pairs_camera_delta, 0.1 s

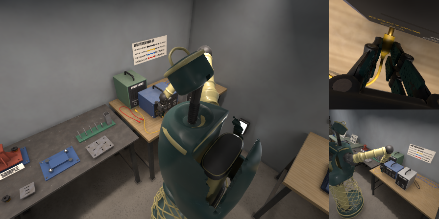R -35 50 1578, -13 67 73, 73 -43 53, 18. Base. Camera 1124, 1 -77 -64

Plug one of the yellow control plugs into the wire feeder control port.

position x=-4 y=-3 z=+3 grip=-17 | base forward=+0 left=+0 turn_left=+0.0
